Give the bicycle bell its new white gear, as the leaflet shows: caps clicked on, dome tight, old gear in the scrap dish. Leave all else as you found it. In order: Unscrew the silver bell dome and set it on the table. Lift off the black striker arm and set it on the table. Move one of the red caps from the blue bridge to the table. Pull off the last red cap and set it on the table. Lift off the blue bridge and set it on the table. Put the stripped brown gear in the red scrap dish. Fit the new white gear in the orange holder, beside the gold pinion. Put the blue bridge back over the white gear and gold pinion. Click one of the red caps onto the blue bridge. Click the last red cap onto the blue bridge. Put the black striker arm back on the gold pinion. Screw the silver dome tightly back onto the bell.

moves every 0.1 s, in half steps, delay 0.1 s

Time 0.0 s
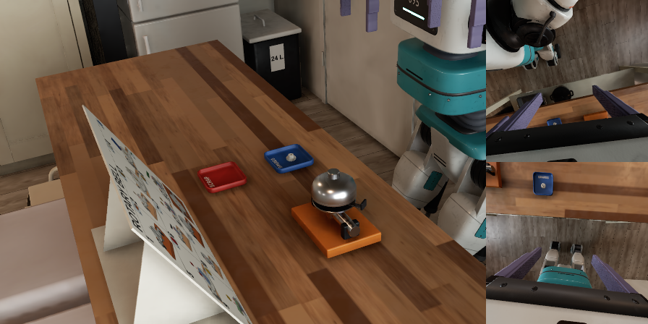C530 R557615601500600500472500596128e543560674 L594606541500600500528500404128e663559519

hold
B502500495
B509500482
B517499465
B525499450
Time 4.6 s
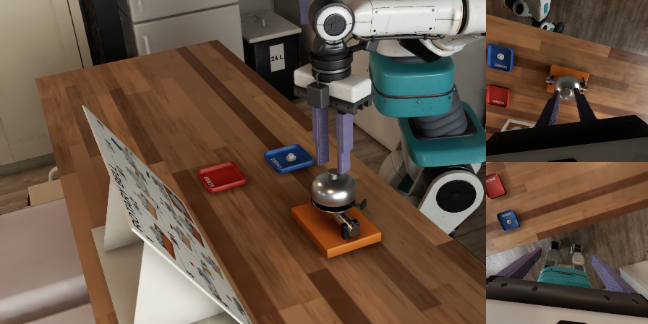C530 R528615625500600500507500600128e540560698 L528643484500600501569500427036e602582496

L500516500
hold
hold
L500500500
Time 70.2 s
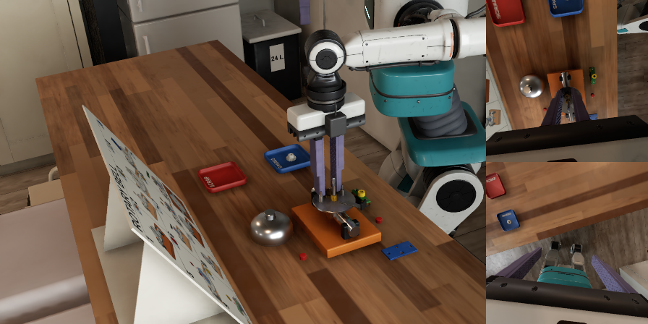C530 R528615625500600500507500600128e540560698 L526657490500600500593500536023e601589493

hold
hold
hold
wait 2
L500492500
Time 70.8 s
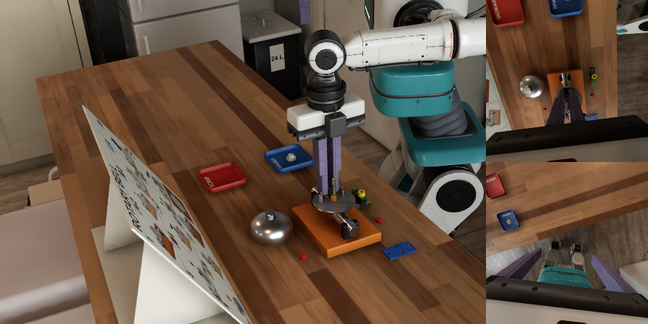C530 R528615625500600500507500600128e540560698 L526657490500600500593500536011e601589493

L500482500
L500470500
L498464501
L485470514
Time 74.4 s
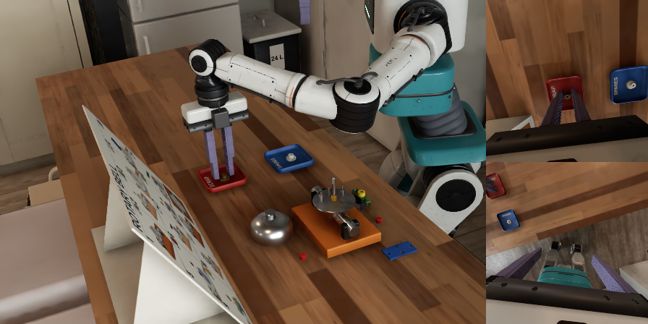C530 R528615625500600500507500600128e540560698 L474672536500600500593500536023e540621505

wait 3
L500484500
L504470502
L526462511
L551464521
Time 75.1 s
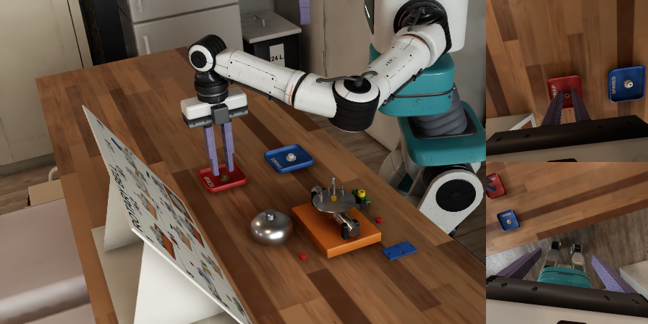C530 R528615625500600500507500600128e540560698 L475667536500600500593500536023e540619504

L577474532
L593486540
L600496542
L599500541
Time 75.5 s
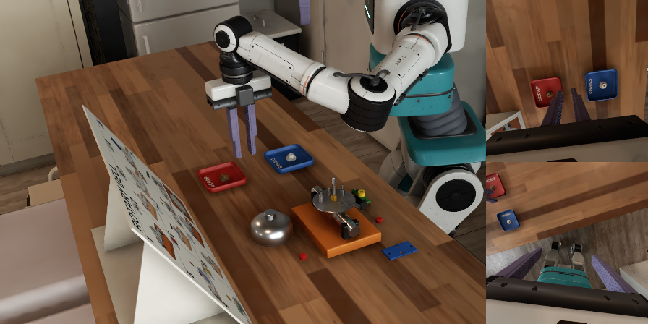C530 R528615625500600500507500600128e540560698 L492662544499600499593501536023e549618498

L588510536
L570516530
L543520520
L523520510
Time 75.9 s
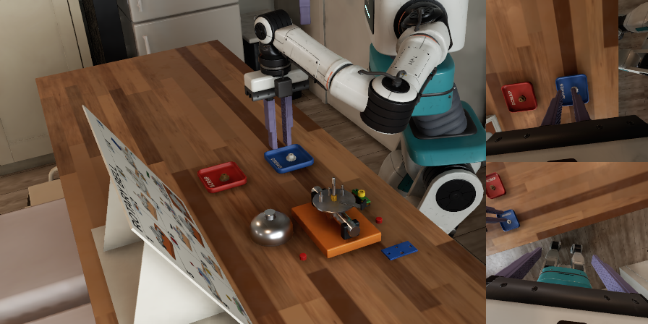C530 R528615625500600500507500600128e540560698 L509665551499600499593501536023e555618495

L509512506
hold
hold
hold
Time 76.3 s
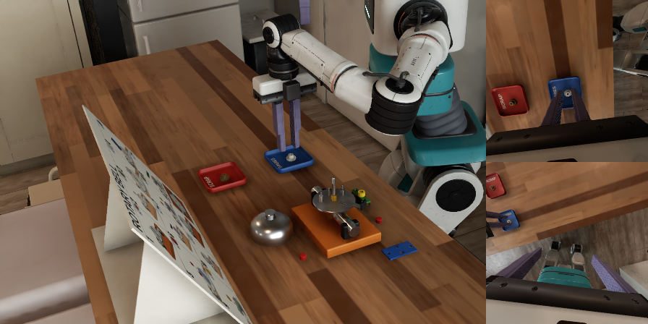C530 R528615625500600500507500600128e540560698 L511667552500600500593500536023e555618495

hold
L502514499
L503524498
L503522498
L500516500
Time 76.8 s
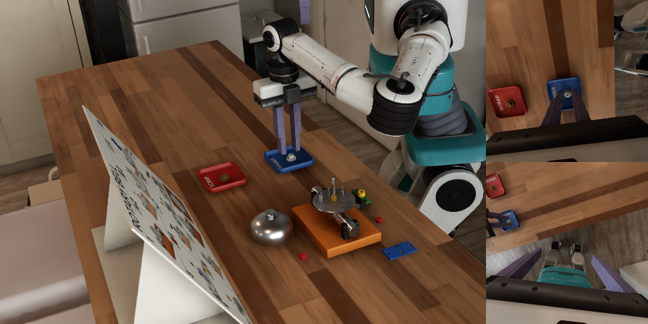C530 R528615625500600500507500600128e540560698 L511670552500600500593500536023e557619495

hold
L500502500
L500500500500500500477
hold
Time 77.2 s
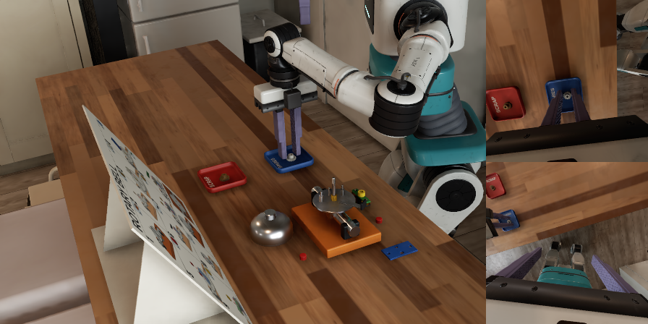C530 R528615625500600500507500600128e540560698 L511672552500600500593500536023e557619494

hold
hold
hold
hold
L500492500
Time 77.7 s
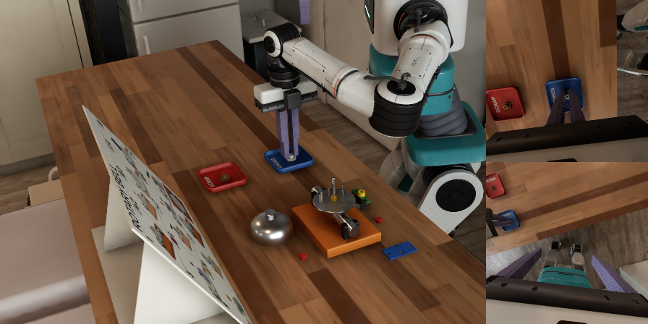C530 R528615625500600500507500600128e540560698 L511672552500600500593500536011e557619495

L500482497
L505468476
L511458452
L517456430
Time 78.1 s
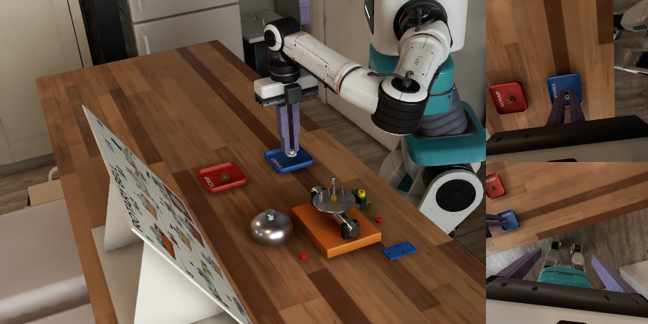C530 R528615625500600500507500600128e540560698 L512665547500600500593500536011e561617493

L520460414
L521464406
L523466405
L523468405
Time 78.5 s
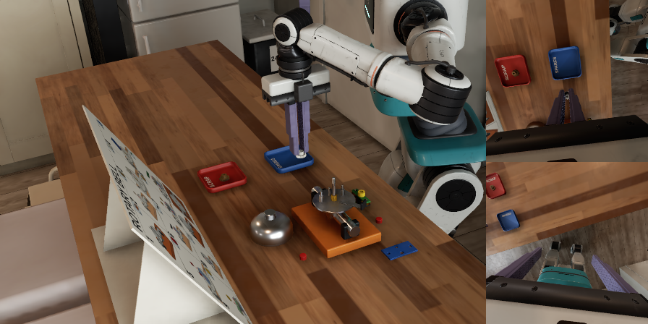C530 R528615625500600500507500600128e540560698 L517657527500600501593500536011e578611488

L522470403e562488493
L522472403
L522474403
L521478406
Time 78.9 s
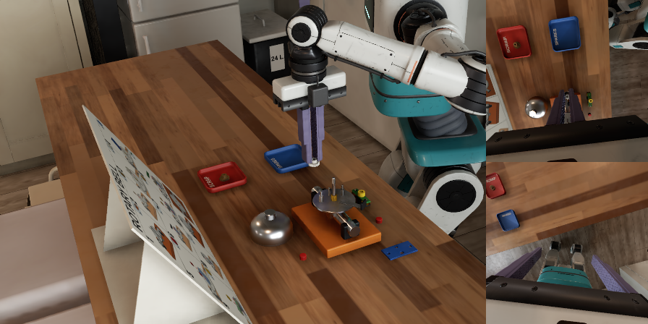C530 R528615625500600500507500600128e540560698 L522650506500600501593499536011e590608488

L520484414
L516498432
L511510452
L505514474
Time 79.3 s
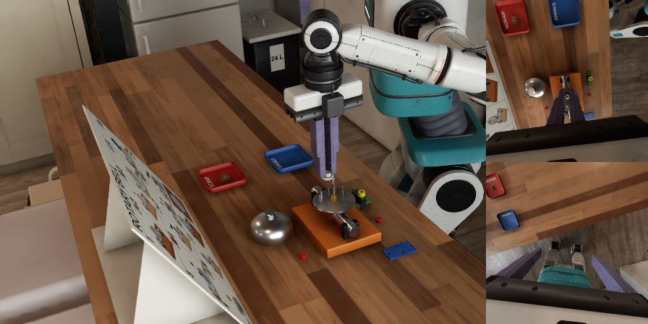C530 R528615625500600500507500600128e540560698 L526650491500600500593499536011e596606489

L501512492
hold
hold
hold
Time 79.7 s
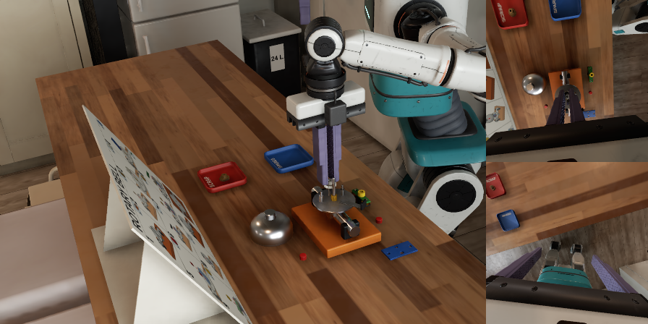C530 R528615625500600500507500600128e540560698 L526651489500600500593500536011e597606489

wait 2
L498502501
L498504501
L498506501
L500508500
L500510500
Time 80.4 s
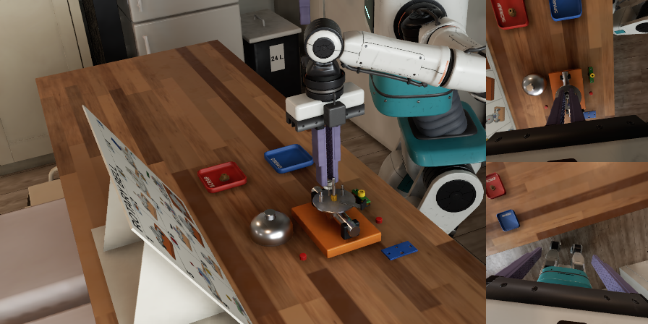C530 R528615625500600500507500600128e540560698 L525652490500600500593500536011e597606489

L500510500
L500508500
L500508500
L500510500
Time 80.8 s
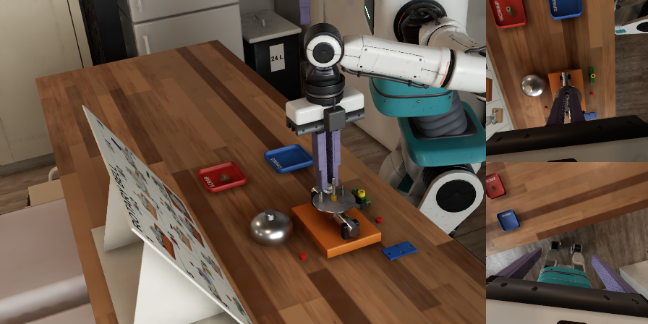C530 R528615625500600500507500600128e540560698 L525654490500600500593500536011e598606489

L500510500
L500508500
L500508500
L500508500
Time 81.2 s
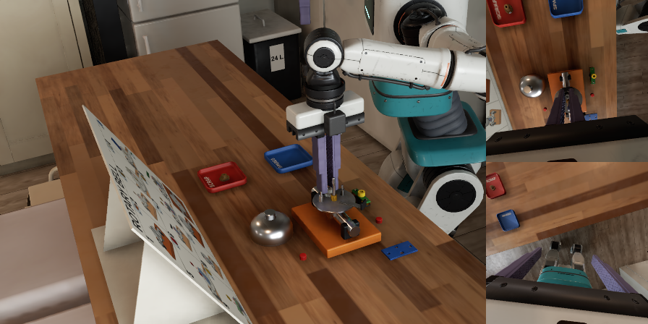C530 R528615625500600500507500600128e540560698 L525656490500600500593500536011e598605489

hold
hold
L500502500500500500510
L500502500500500500509
hold
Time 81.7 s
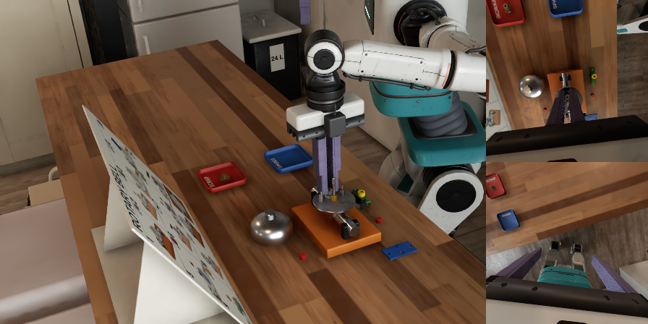C530 R528615625500600500507500600128e540560698 L525657490500600500593500536021e599605489

L500500500
hold
hold
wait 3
L500476500e493512498
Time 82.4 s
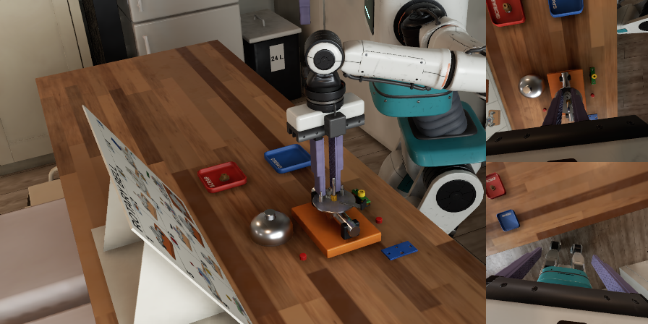C530 R528615625500600500507500600128e540560698 L526657490500600500593500536020e599605489

L502450499501500502540e486508498
L510434493500500500540e490492500
L521432481500500500540e501484502
L538452464500500500540e532466509
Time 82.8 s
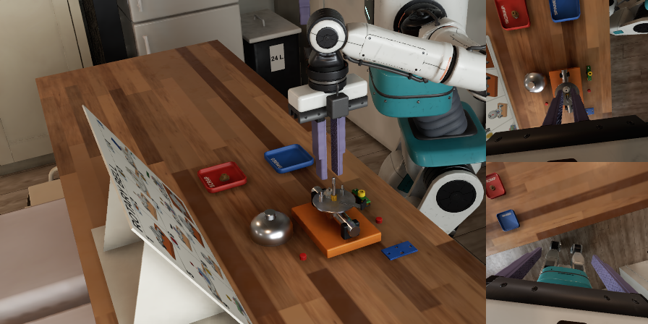C530 R528615625500600500507500600128e540560698 L528644488500600500593500536032e597605489

L556480448500500500536e562448518
L567506439e575438529
L570524437e571450531
L567542439e559478525
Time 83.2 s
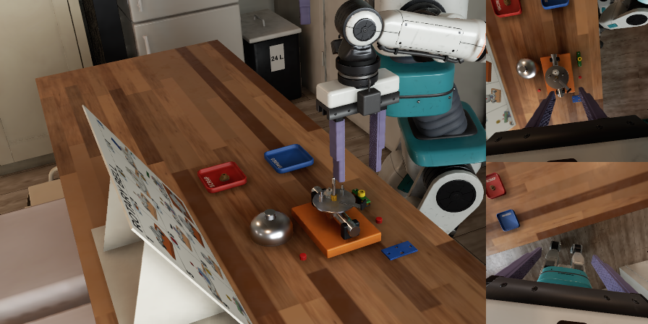C530 R528615625500600500507500600128e540560698 L541644475500600500593500536060e612594494

L559558445e546498518
L546572455
L536578465
L521574479
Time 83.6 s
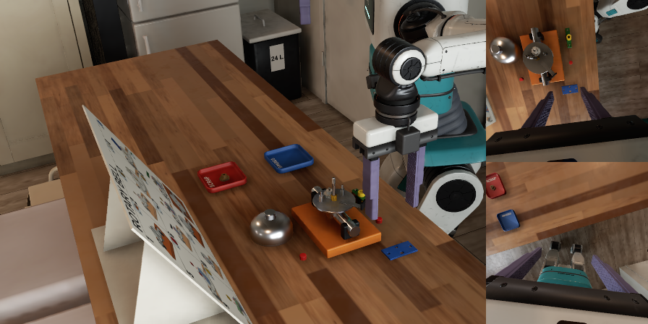C530 R528615625500600500507500600128e540560698 L552659465499600501593500536068e620594497

L512562489
L505544496
L503528500
L500514500
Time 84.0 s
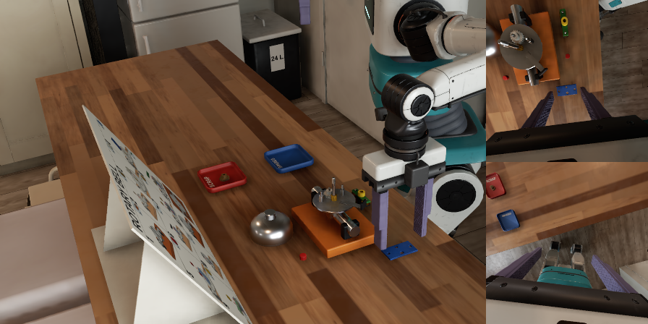C530 R528615625500600500507500600128e540560698 L554669464500600500593500536068e621595497

hold
hold
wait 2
L500512500
L500524500
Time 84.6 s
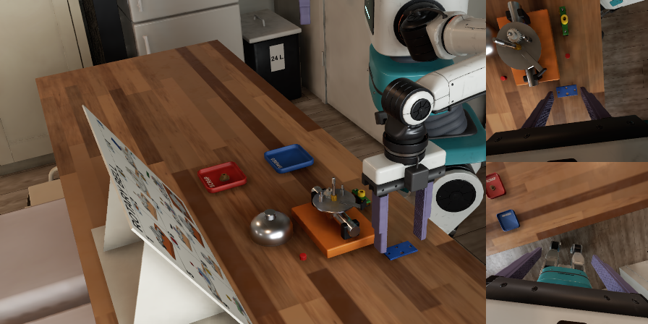C530 R528615625500600500507500600128e540560698 L554670464500600500593500536068e621595497

L500522500
L500514500
L500508500
hold
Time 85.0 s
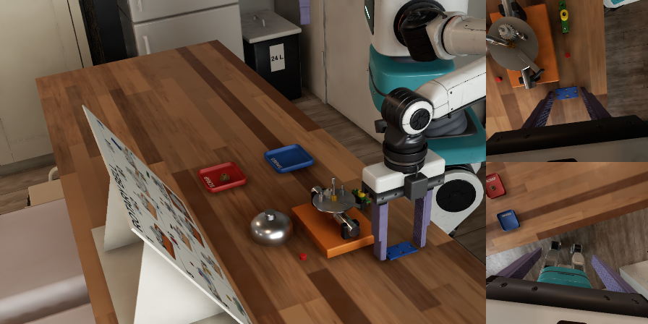C530 R528615625500600500507500600128e540560698 L554674464500600500593500536068e620596497

hold
L500500500500500500478
hold
hold
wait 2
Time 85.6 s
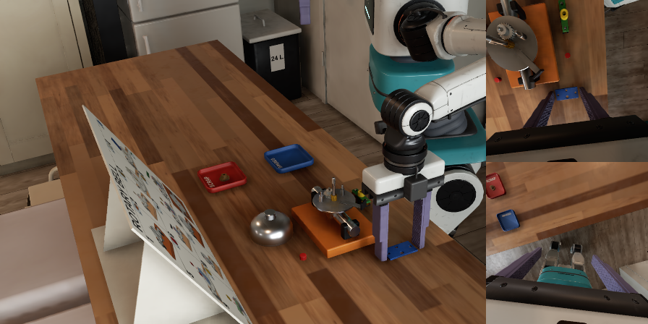C530 R528615625500600500507500600128e540560698 L554674464500600500593500536056e620596497

hold
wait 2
L502490499
L500476500
L497450502e500500500
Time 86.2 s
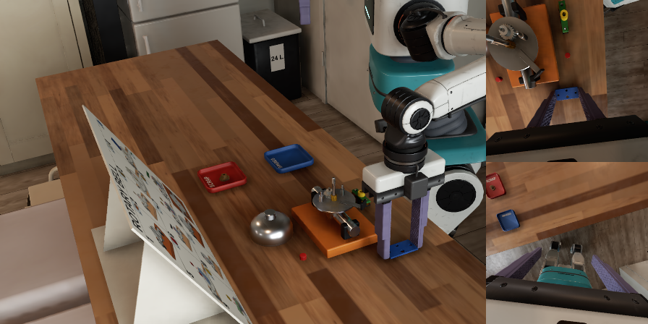C530 R528615625500600500507500600128e540560698 L554672464500600500593500536056e621595497

L492428506
L484414515
L473412523
L458418534
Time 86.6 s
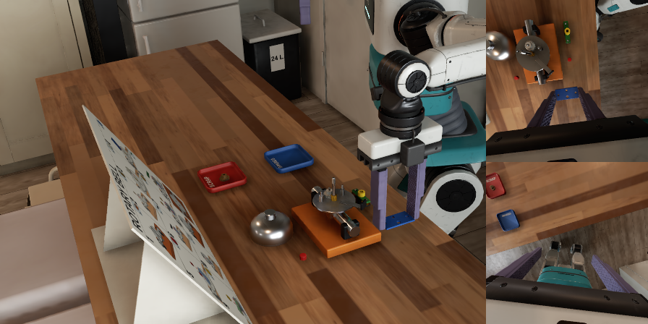C530 R528615625500600500507500600128e540560698 L550654467499600500593501536056e619593497

L448430544e458484487
L437444553e450474490
L432456559e445464494
L434474558e446480491
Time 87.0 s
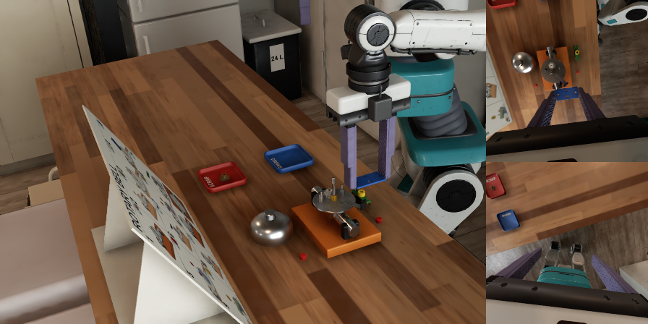C530 R528615625500600500507500600128e540560698 L537641478500600500593500536056e609588495

L439492552e450500487
L455516537
L476530521
L490528507
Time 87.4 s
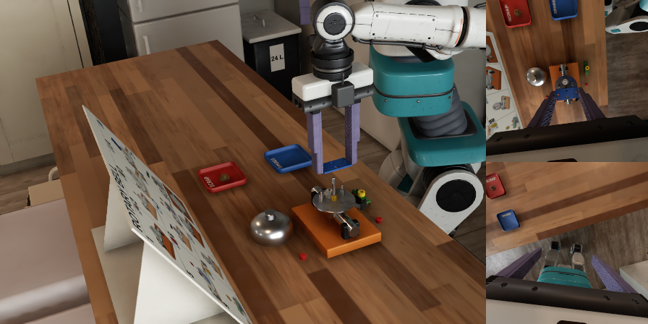C530 R528615625500600500507500600128e540560698 L527643486500600500593500536056e601589493

L497516502
hold
hold
hold
hold
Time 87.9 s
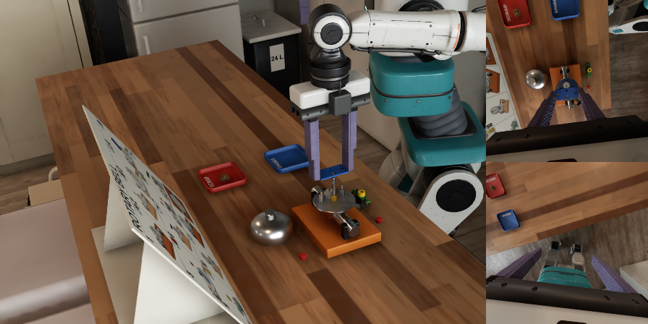C530 R528615625500600500507500600128e540560698 L527645486500600500593500536056e601589493

hold
L500502497
L500504497
L499506498
L500510500
L500512500
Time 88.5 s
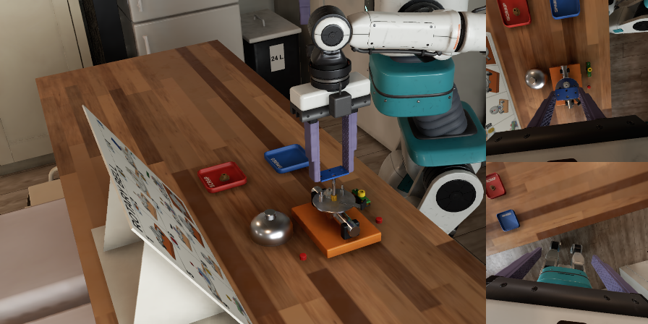C530 R528615625500600500507500600128e540560698 L527646486500600500593500536056e601589493

L500510500
L500510500
L500512500
L500512500
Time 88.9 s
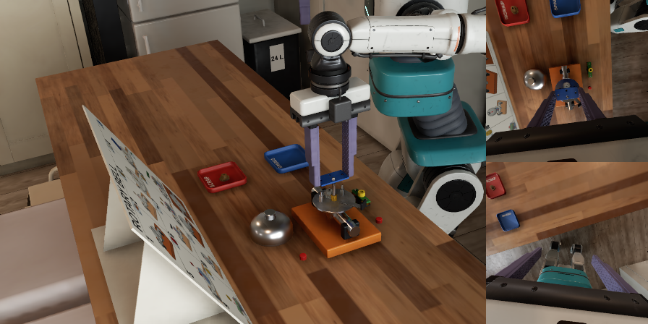C530 R528615625500600500507500600128e540560698 L527649486500600500593500536056e602589493

L500510500
L500510500
L500510500
L500512500
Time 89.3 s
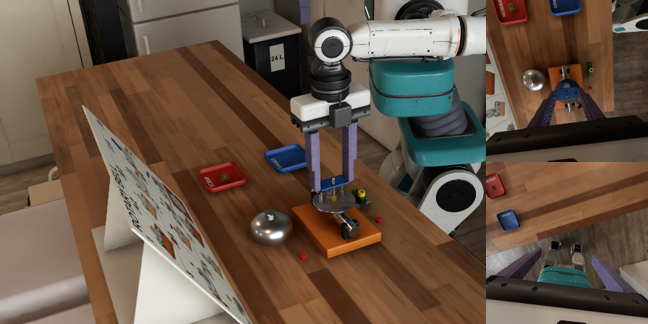C530 R528615625500600500507500600128e540560698 L527651486500600500593500536056e602589493

L500512500
L500510500
L500510500
L500512500
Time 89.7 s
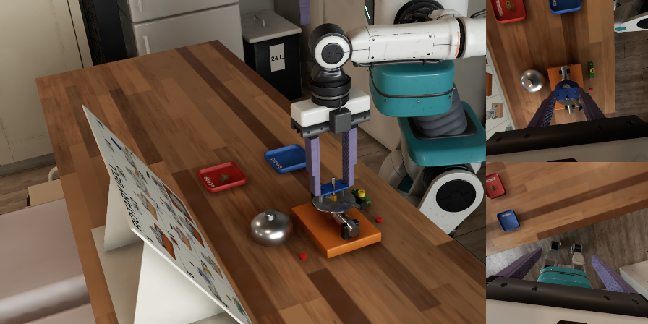C530 R528615625500600500507500600128e540560698 L527653486500600500593500536056e602589493

L500512500
L500508500
hold
hold
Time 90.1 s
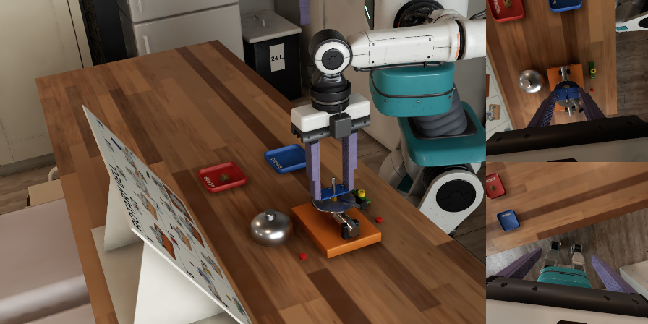C530 R528615625500600500507500600128e540560698 L527655486500600500593500536056e602590493

L500502500500500500510
hold
hold
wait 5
L500480500
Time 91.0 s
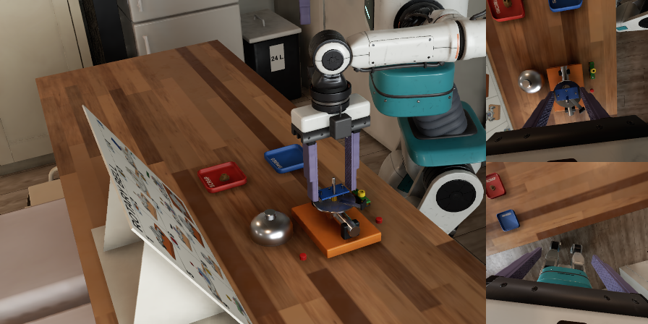C530 R528615625500600500507500600128e540560698 L527656486500600500593500536066e602590493

L500458500500496500460
L496440495500484500460
L490434487502470499460
L479452469502464499500
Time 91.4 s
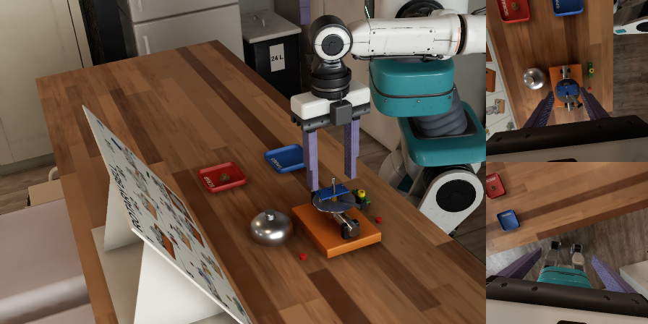C530 R528615625500600500507500600128e540560698 L527647485499600500591501541066e601589493

L467478453499462498465e456490498
L460508445499462498500e453494498
L459530446498464501500
L463548451498464501500
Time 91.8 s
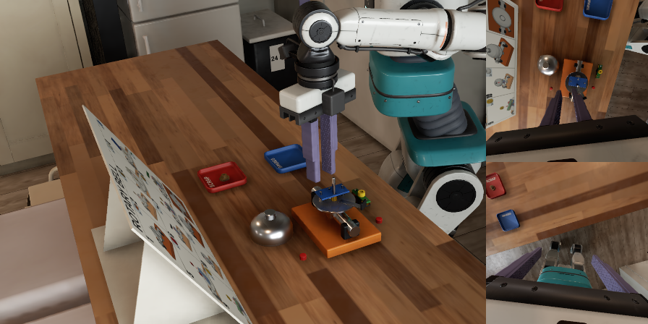C530 R528615625500600500507500600128e540560698 L519643475501600501574499568025e590589491

L468556454498462501500
L473562461498462501500
L477568470498462501500
L484570479498464501500
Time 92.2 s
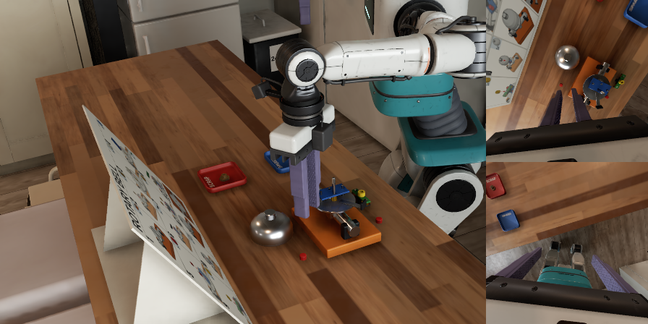C530 R528615625500600500507500600128e540560698 L513655466500600501551499586025e583596490

L490566487498468501500
L495550494498478501500
L499532498
L500516500500498500500
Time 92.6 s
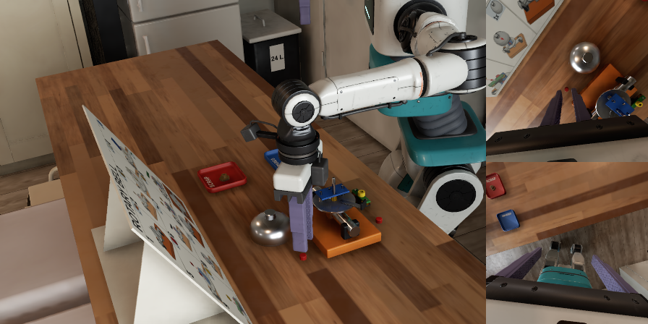C530 R528615625500600500507500600128e540560698 L511668463500600500533500594025e582600489

hold
hold
hold
hold
L500512500
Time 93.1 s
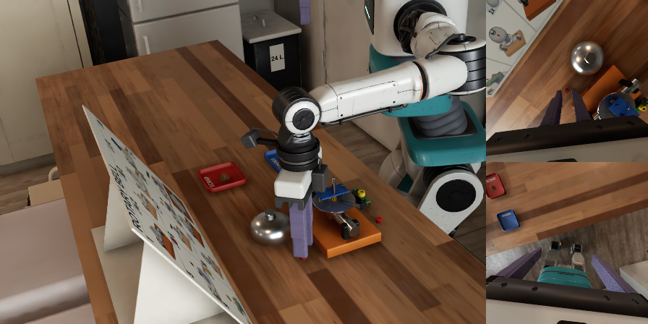C530 R528615625500600500507500600128e540560698 L511669463500600501533499594025e582600489

L500524500
L497522500
L500514500
L500508500
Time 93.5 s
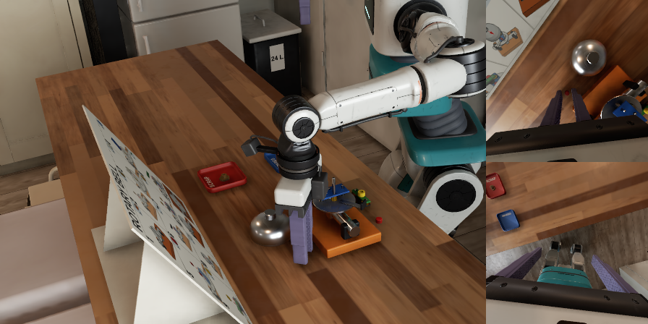C530 R528615625500600500507500600128e540560698 L511673463500600501533499594025e582601489

hold
hold
L500500500498500501475
hold
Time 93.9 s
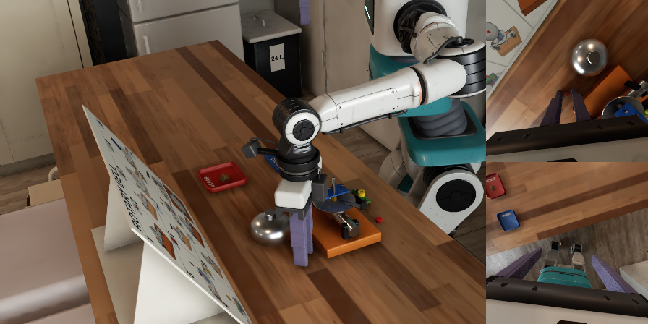C530 R528615625500600500507500600128e540560698 L511674463500600500533500594025e582600489

L500498500500500500500
L500500500
hold
hold
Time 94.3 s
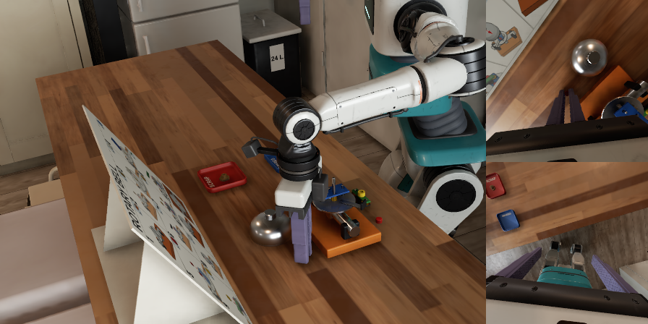C530 R528615625500600500507500600128e540560698 L511674463500600500533500594011e582600489

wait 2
L500492500
L500482500500498500500
L504462505500486500500
L507446512500472500500
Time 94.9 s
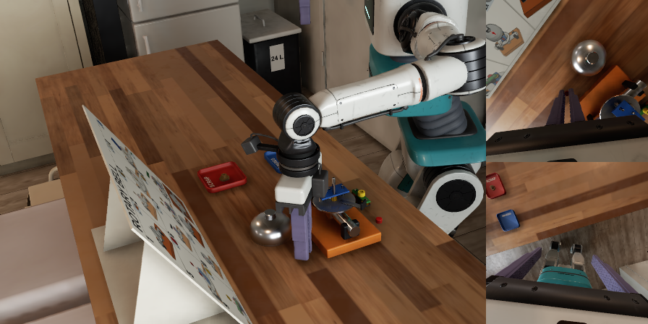C530 R528615625500600500507500600128e540560698 L512669464500600500529500596011e582599489

L511442522500468500500
L513444528500466500500
L518446534502466499500
L521450537502466499500
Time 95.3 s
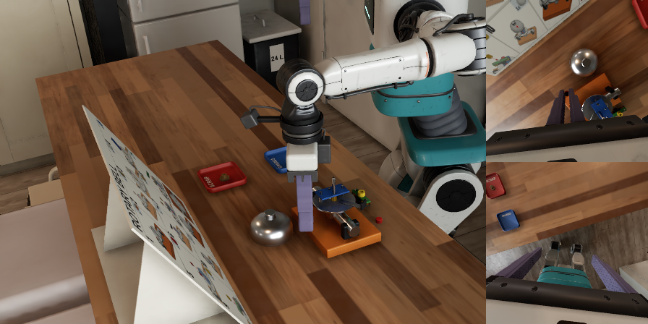C530 R528615625500600500507500600128e540560698 L514657470500600500503500600011e587590491

L521454541502466499500
L523458543502466499500
L524466545500468500500
L524476545501470502500
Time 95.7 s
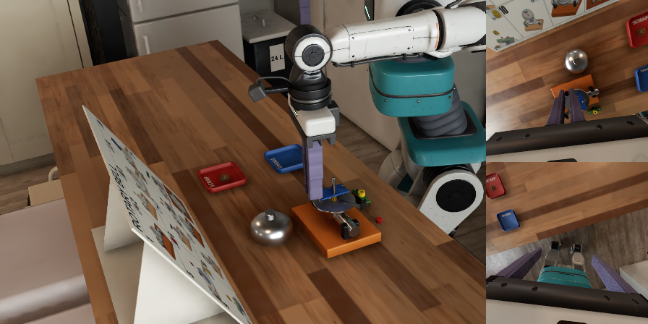C530 R528615625500600500507500600128e540560698 L519648479500600499478501598011e593582494

L518502534503474500500
L510524520502480499500
L503526508502490499500
L501516502
